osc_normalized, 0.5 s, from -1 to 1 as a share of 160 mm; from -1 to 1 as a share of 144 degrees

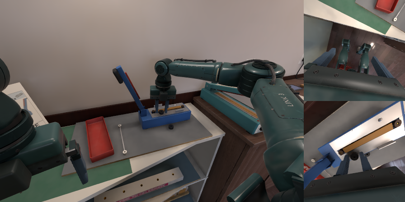R 538 -338 97, 2 1 -100, -45 -89 -2, 32. L 296 60 203, 0 0 -100, 0 -100 0, 110. Base. Camera 108 -44 451, 75 -42 -51, -49 -87 0

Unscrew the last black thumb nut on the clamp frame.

[0.000, 0.000, -0.002, 0.006, 0.004, -0.443, 0.41, 0.000, 0.000, 0.000, 0.000, 0.000, 0.000, -1.00, 0.000, 0.000, 0.000]
